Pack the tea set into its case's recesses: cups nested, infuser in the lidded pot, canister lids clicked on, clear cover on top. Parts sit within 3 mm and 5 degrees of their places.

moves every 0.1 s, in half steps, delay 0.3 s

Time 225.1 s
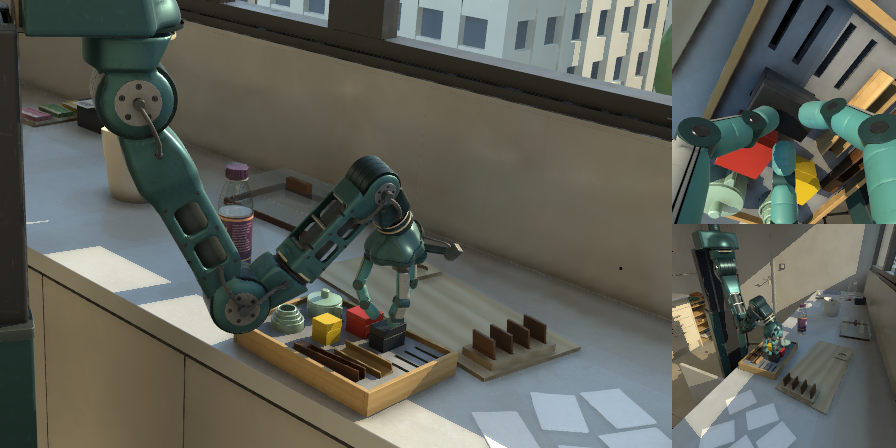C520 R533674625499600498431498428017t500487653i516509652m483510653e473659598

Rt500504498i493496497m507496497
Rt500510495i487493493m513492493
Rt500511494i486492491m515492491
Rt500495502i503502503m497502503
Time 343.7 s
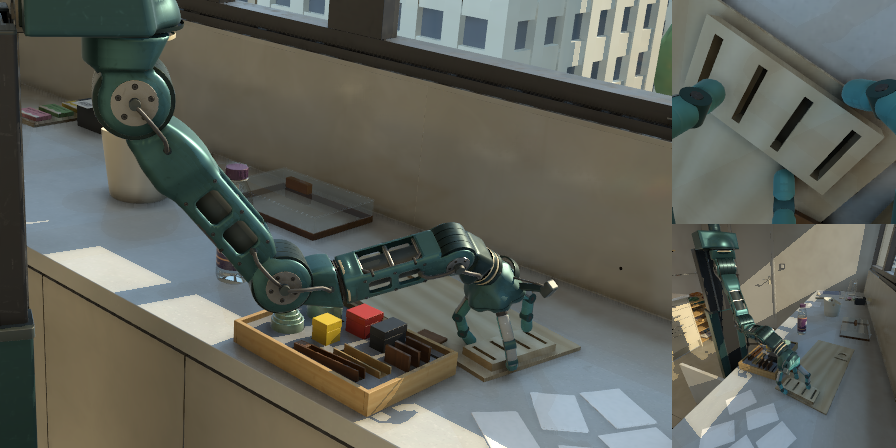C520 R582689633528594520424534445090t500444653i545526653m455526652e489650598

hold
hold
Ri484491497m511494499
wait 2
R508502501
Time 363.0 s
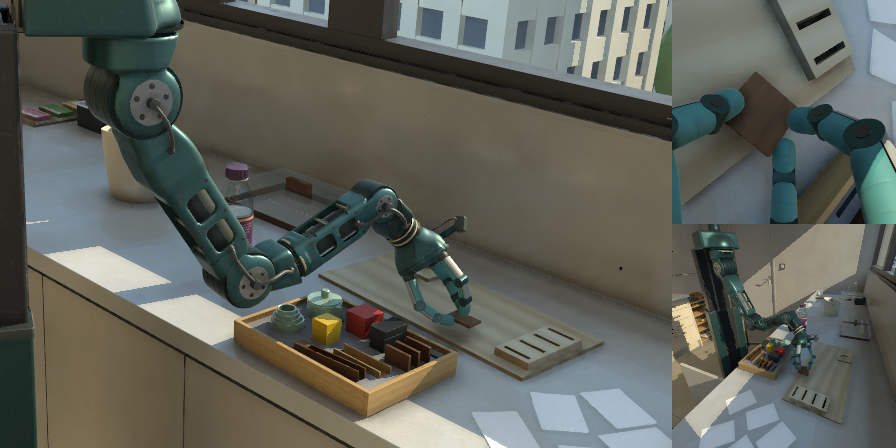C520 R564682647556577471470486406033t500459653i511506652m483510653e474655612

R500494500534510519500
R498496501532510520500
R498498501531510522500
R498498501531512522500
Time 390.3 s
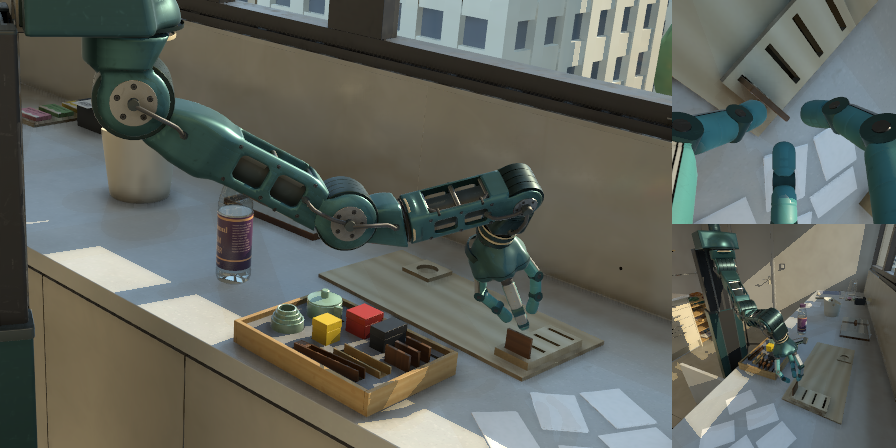C520 R586673628544589511575471440030t500477653i520511653m480512652e510624601

R497502500549600512500
R497502500550600514500
R498502501550598514500
R500500500547594510500
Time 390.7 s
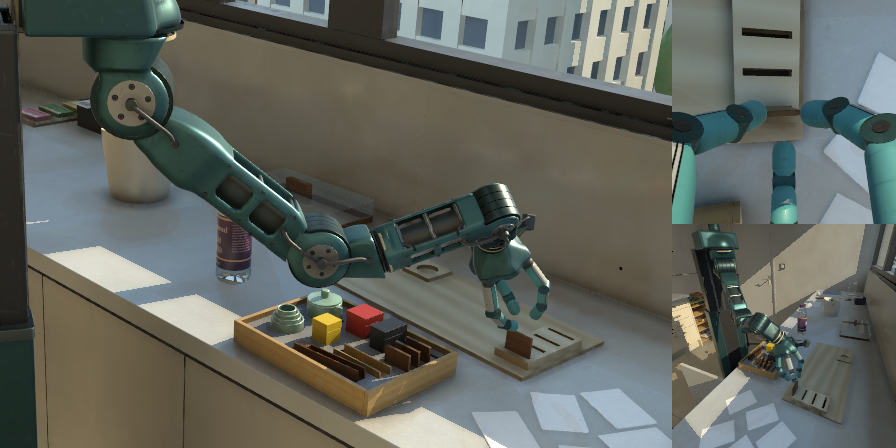C520 R586673628543589511507509401030t500477653i520511653m480512652e499641596

R500500500538578508500
R500498503528558508500
R503498503511532517500
R505498503497512525500
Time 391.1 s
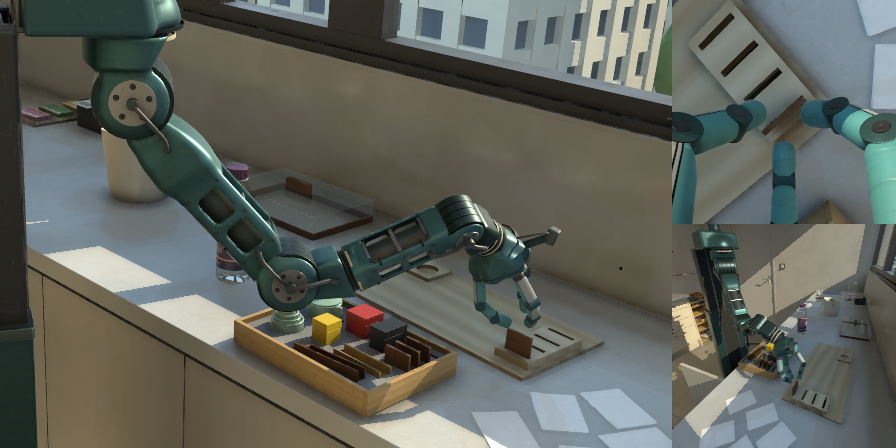C520 R586673628543589512445537425030t500477653i520511653m480512652e490649597

R508496504491502530500
R507498505491500530500
R504496505491500530500
R504496505491500530500
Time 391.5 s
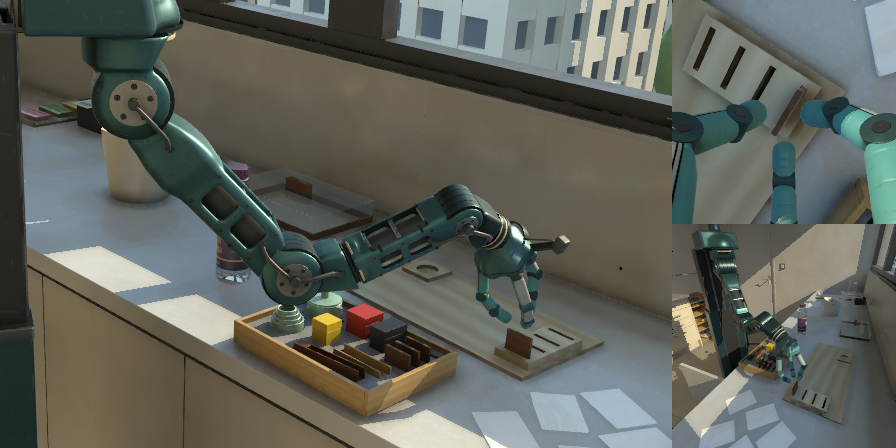C520 R586673628533594509430531436030t500477653i520511653m480512652e492647599

R505494503491500530500
R505496503493500529500
R503498503495500519500
hold
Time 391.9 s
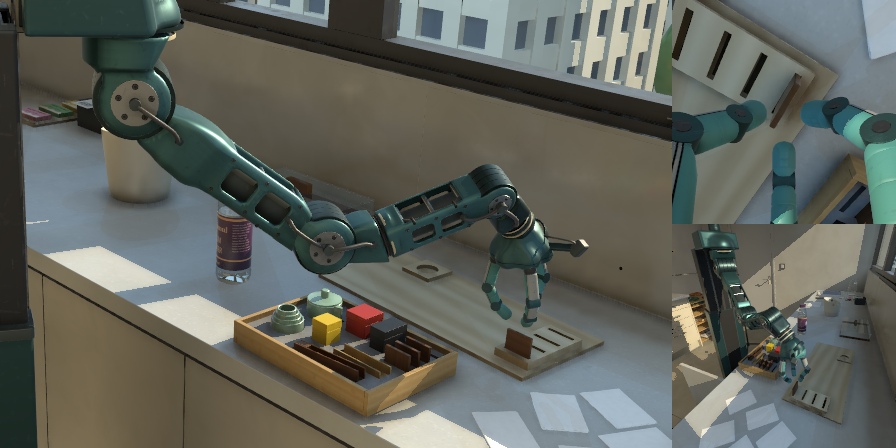C520 R587672629508600502425508434030t500477653i520511653m480512652e506631602

R499500498
hold
hold
hold
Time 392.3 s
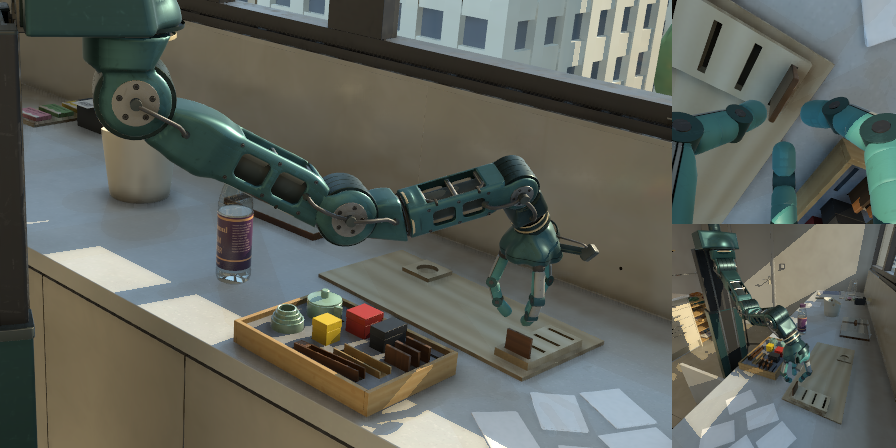C520 R587672629500600500425500434030t500477653i520511653m480512652e510624604

R500520500500496500500t500502499i497498499m502499499
R499536498500494500500t500509497i490494496m510494496
R497542497t500503499i497498499m502499499
R500534497t500508497i490494495m510494496
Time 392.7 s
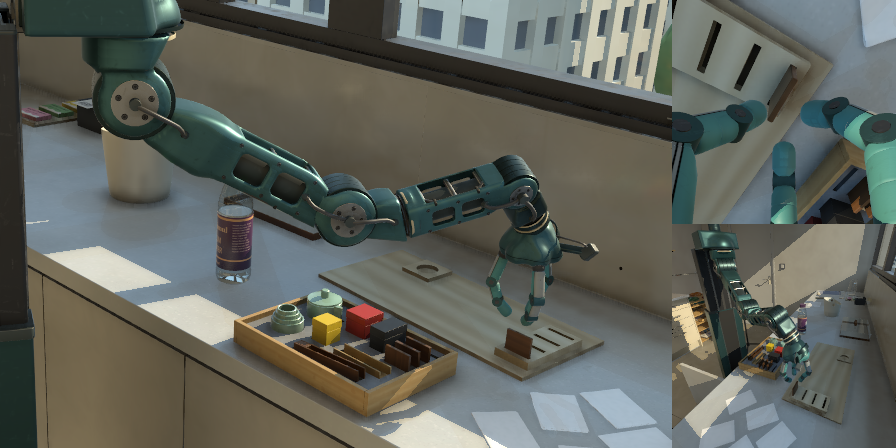C520 R587672629500600500425500434030t500477653i520511653m480512652e510624604

R500526500t500497502i504502502m497502502
R500518500
R498512501t500496502
R500504500
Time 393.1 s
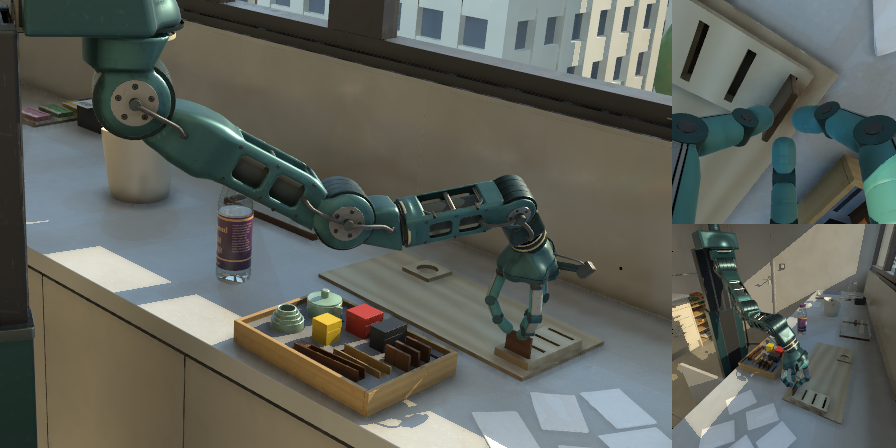C520 R587681629500600500426500432013t500484650i512507649m488507650e510625603

hold
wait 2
Rt500503500i498499500m502499500
Rt500505500i496498500m503498500
Rm504498500
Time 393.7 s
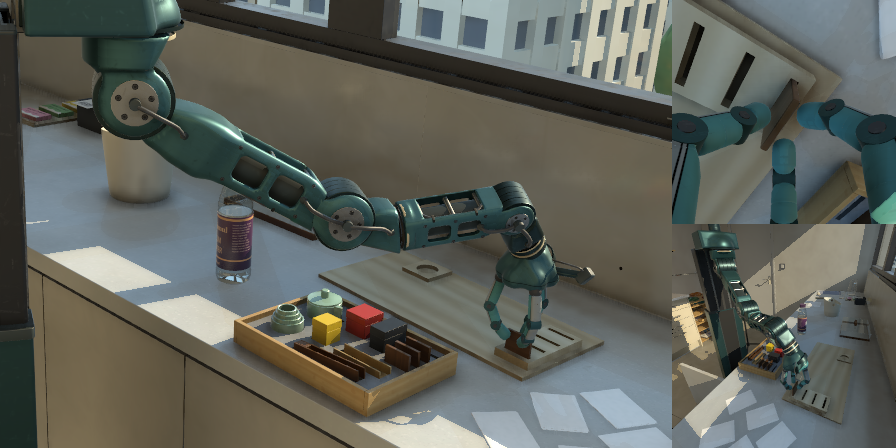C520 R587682629500600500426500432024t500480652i517510652m483510652e509626603

Rt500505500i496498500m504498500
Rt500505500i496498500m504498500
Rt500505500i496498500m504498500
Rt500499500i496497500m504498500
Rt500499500i495497500m499500500
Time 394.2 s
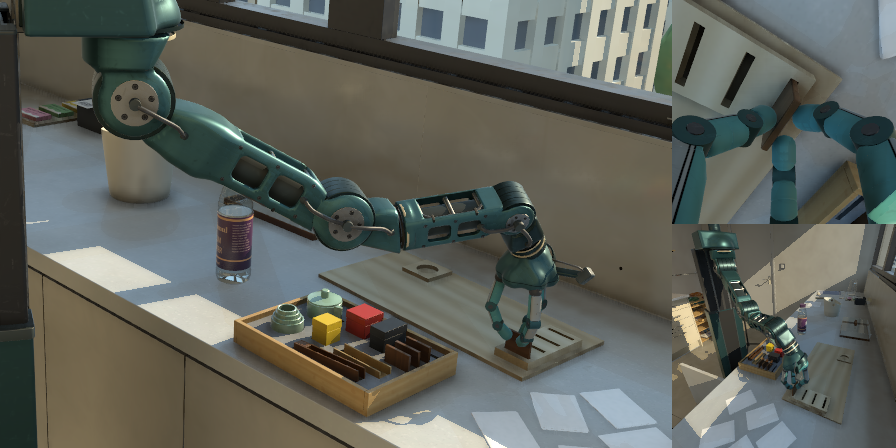C520 R587682629500600500426500432014t500486652i513508652m487508652e509626603

Ri494497499
Ri497498499
Rt500506497i495497496m506496497
Rt500511495i491495494m512493494
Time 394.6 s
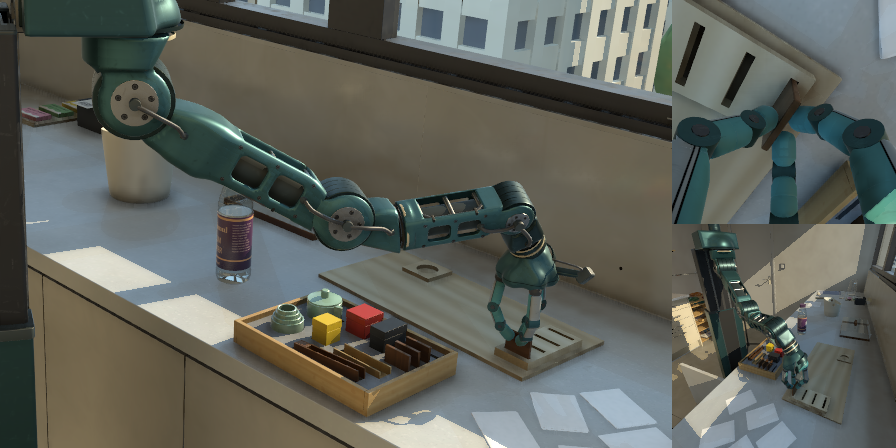C520 R587682629500600500426500432010t500485653i511506653m489506653e509626603

Rt500513494i488493492m515491492
Rt500513494m511494494
Rm508495496
Rt500512494i490493494m507495496
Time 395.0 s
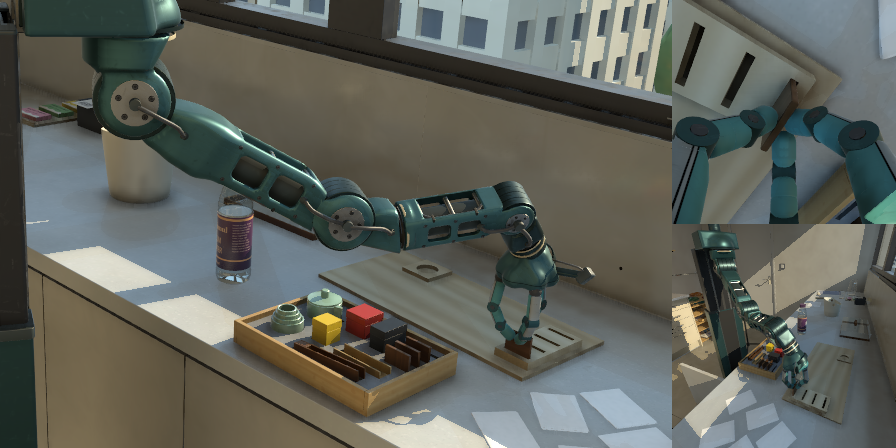C520 R587682629500600500426500432005t500486653i508504652m491505651e509626603

Ri491493494m507495496
R500496500i491493494m507495495
R499476498i491493494m507495496
R493456498i491492494m507494496
R468448493502498499500i492492494m507494496
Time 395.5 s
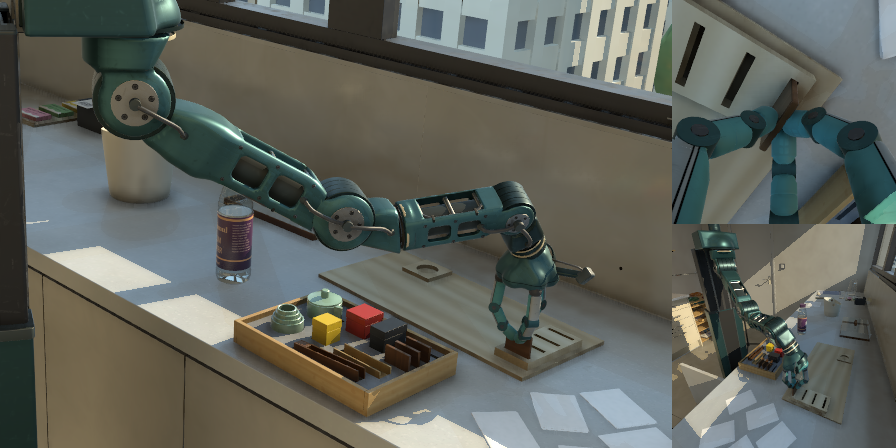C520 R587682629500600500426500432003t500486653i507504651m493504650e509626603

R439454485i492492494m507494495
R415468479502498499500i492492494m507494495
R406482476i492491494m506494495
R402490474503498500500i493491494m506494495
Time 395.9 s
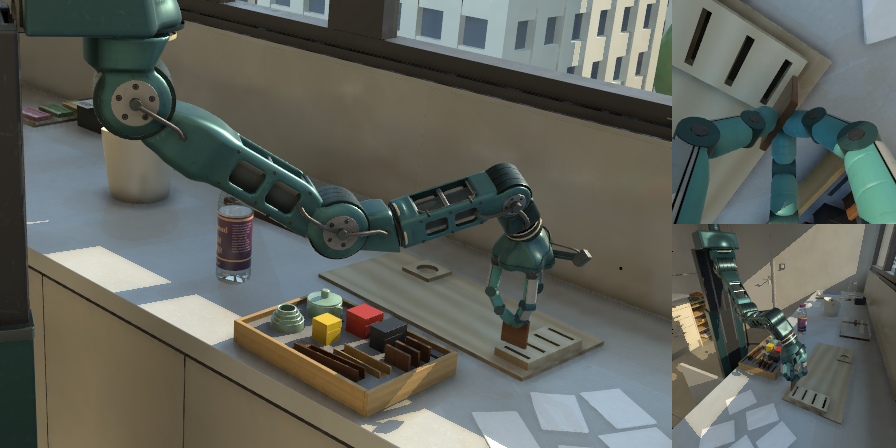C520 R581672627501600501427501432003t500486653i507504651m493504651e505633602

R402496474i493491495m506493496
R410506475501498502500i493491495m506493496
R422518481500498500500i493491494m506493496
R443526487t500513493i493490494m506493495
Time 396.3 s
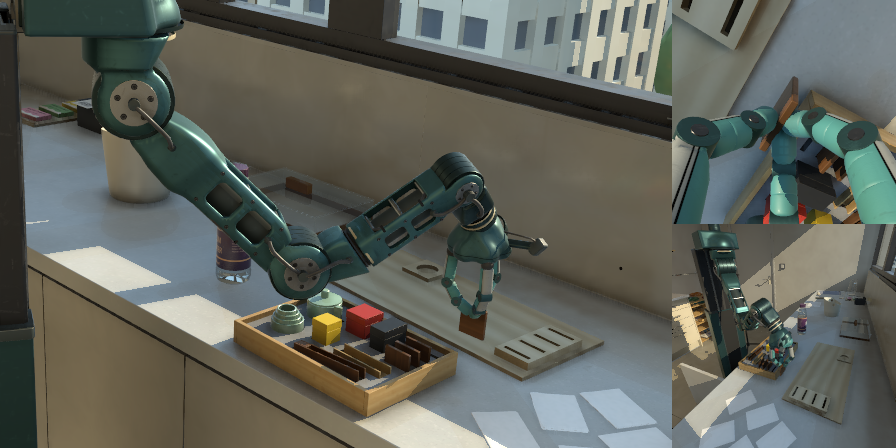C520 R561669622503600502428504431003t500486653i506504651m493504650e492647598

R464526491501498502500i494490494m506493496
R483516495i494490495m505493496
Ri494490494m505493496
Ri494490494m505493496
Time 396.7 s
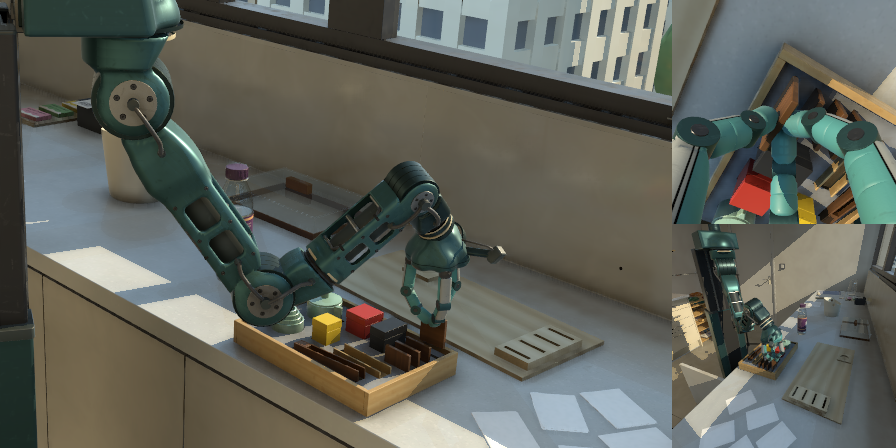C520 R548674619503600503429504430003t500486653i506504651m493504650e481655595

Ri494490494m505493496
R500502500i495490495m505493496
R503504500504500505500i495490495m504493496
R506506498508500509500i495490495m504493496
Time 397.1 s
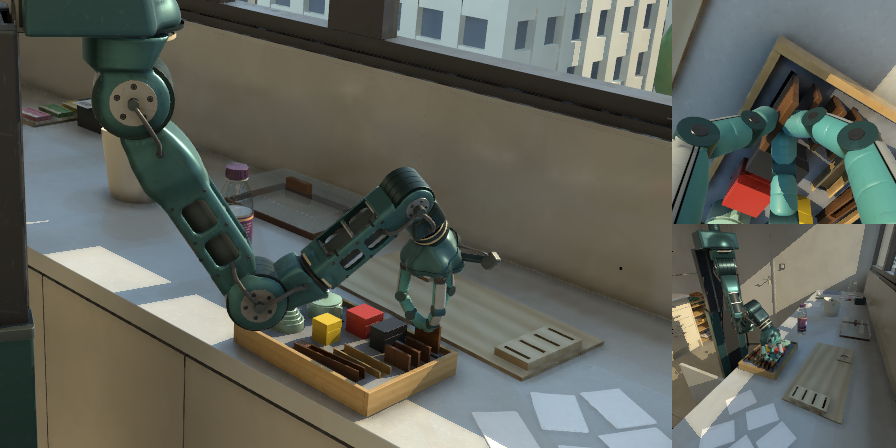C520 R547674619503600503429504430003t500486653i507504651m493504650e480656595

R506506498506500508500i495490495m504493496
R502506499i495490495m504493497
Ri495490495m504492497
Ri495490495m504492497
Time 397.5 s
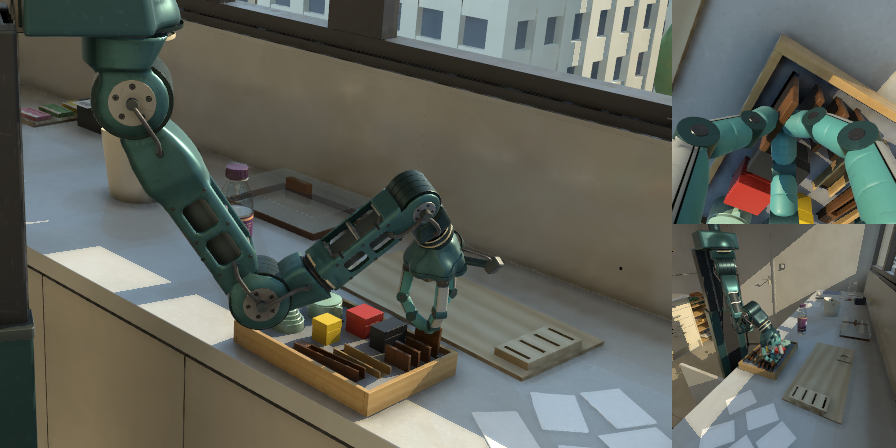C520 R548676619498600507429503430003t500486652i507504651m493504650e482655594

R500500500i495490495m504492496
Ri495490495m504492496
Ri495490495m503492496
Ri495490495m503492497
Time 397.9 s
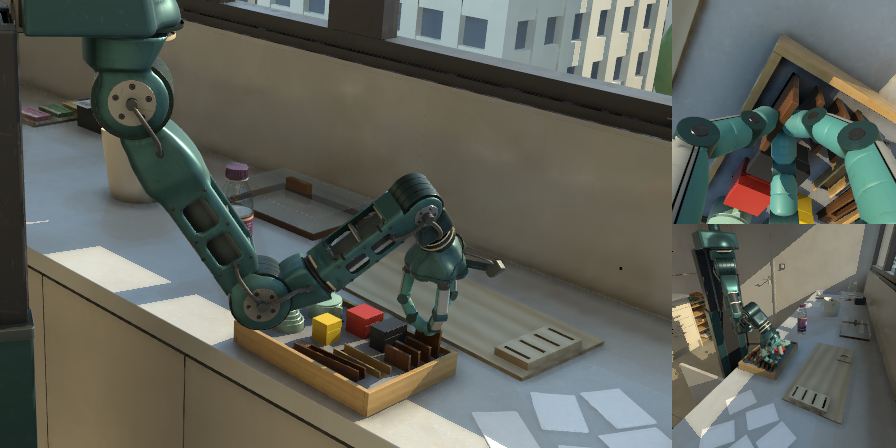C520 R548676619498600507429504430003t500486653i507504651m493504650e482655594

R500500500i495490495m503492497
Rt501514493i495490496m503492497
R500502500i495491496m503491497
R502504499t501514493i495491496m503491497
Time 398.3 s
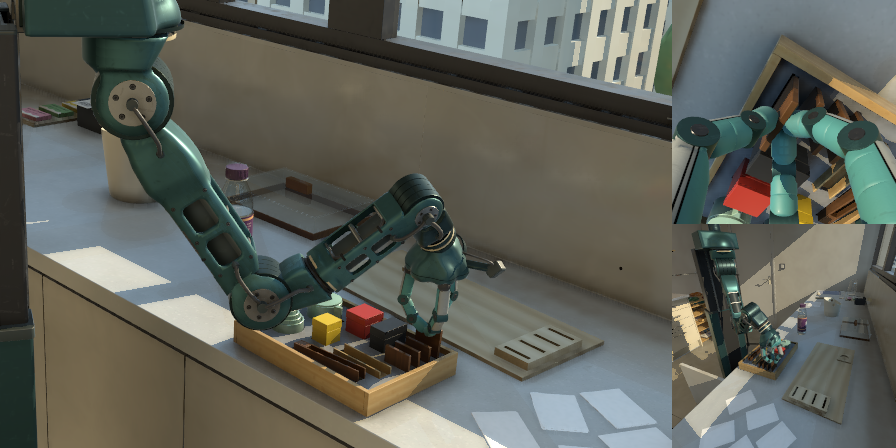C520 R548676619498600507429504430003t500486652i507504651m493504650e482655594

Rt501514493i495491495m503491497
R500504500499500498500t501514493i495491495m503491497
R498504501497500497500t501514493i495491495m502491497
R497506503496498495500t501514493i495491496m502491497
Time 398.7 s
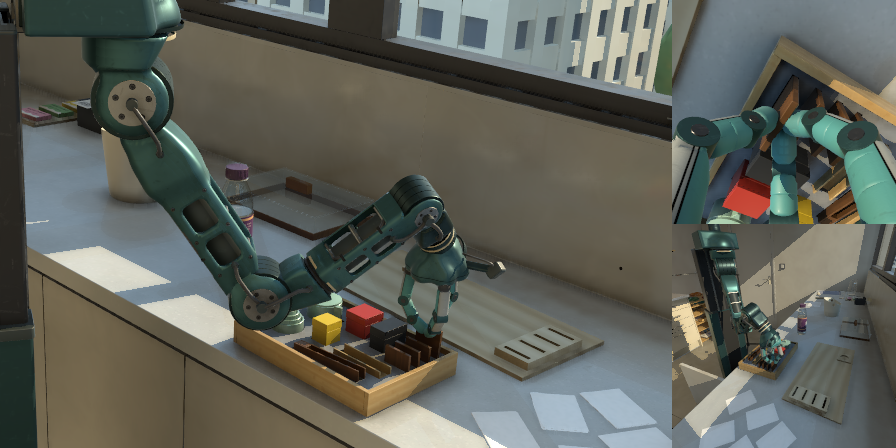C520 R548677619498600507429504430003t500486653i507504651m493504651e482655594

R497508503t501514493i495491496m502491497
R498506501499500498500t501514493i495491496m502491497
Rt501514493i495491495m502491497
Rt501514493i495491495m502491497
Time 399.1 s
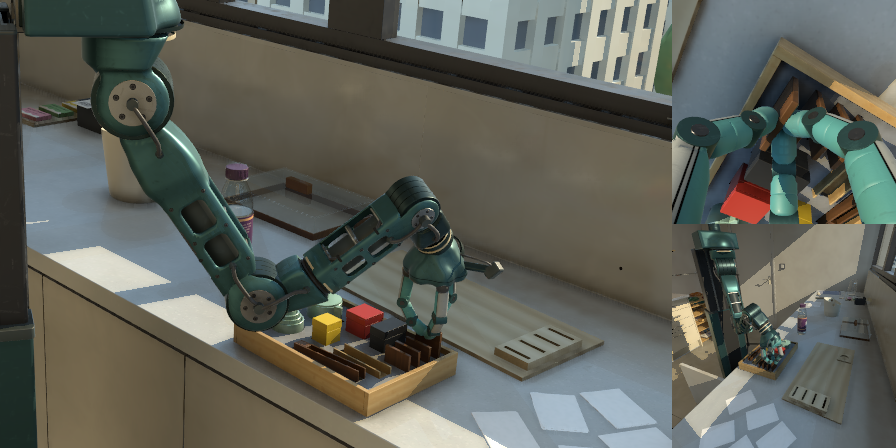C520 R548678619500600505430504429003t500486653i507504651m493504651e480656594

Rt501514493i495491495m502491497
R500500500t501514492i495491495m502491496
R500506500t501514493i495491496m502491497
R500512500499500498500t501514493i495491496m502491497
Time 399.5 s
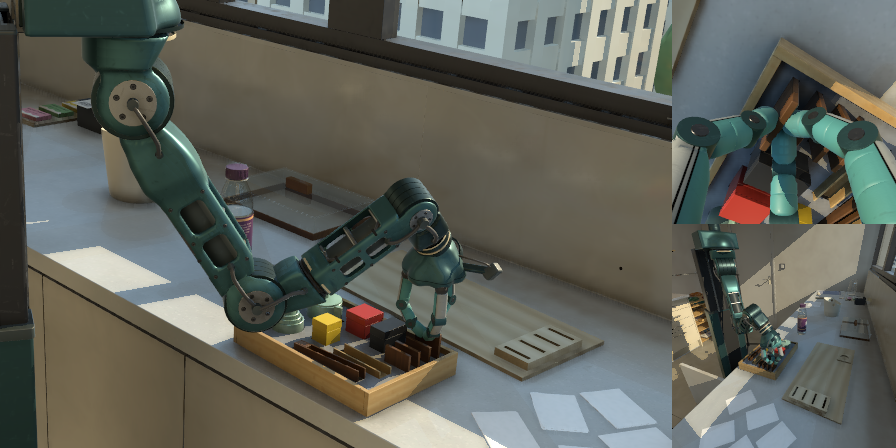C520 R548678619501600505429504429003t500486653i507504651m493504651e480656594

R500514500t501514492i495491495m502491497
R498512501t501514493i495491495m502491497
R498510501t501514493i495491495m502491497
R500508500t501514493i495491496m502491497
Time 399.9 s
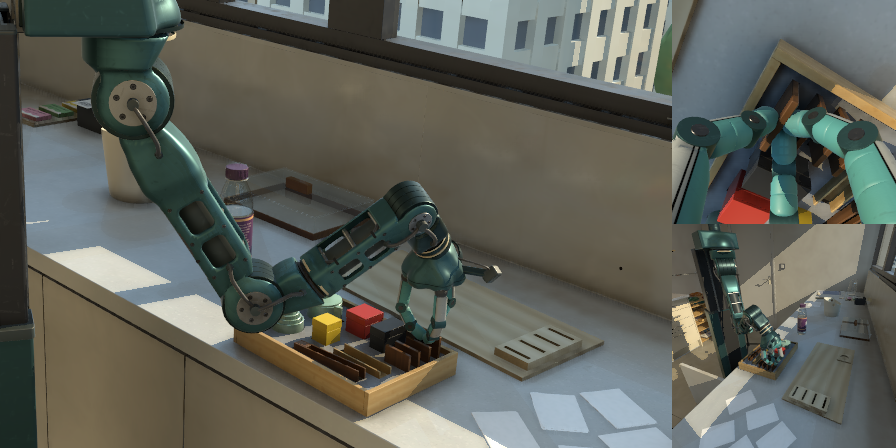C520 R548680619501600504429504429003t500487652i507504651m493504650e479657594

R500506500t501514493i495491496m502491497
R500504500t501514493i495491496m502491497
Rt501514492i495491495m502491497
Rt501514492i495491495m502491497
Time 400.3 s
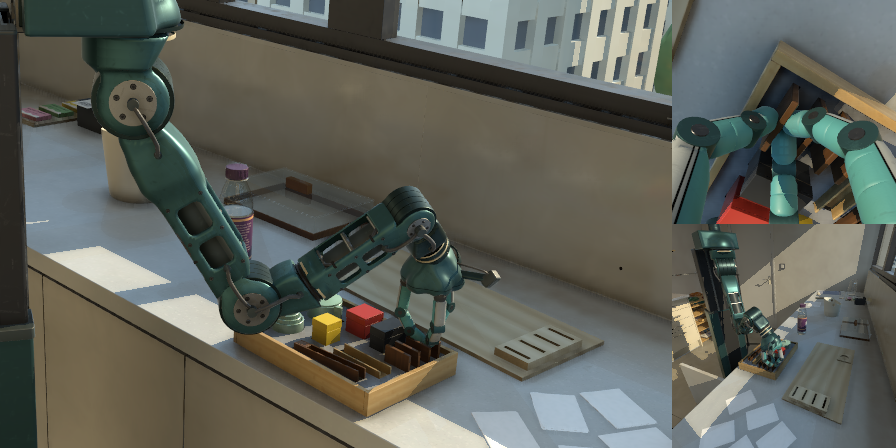C520 R548682619501600504429504429003t500487652i507504651m493504650e478657594

Rt501514493i495491495m502491497
R500502500t501514493i495491495m502491497
Rt501510495i496494497m502495498
Rt500504498i499498499m501498499
R500500500t500499500i501500500m499500500
Rt500499500i501501500m499501500
Rt500499500i502501500m498501500
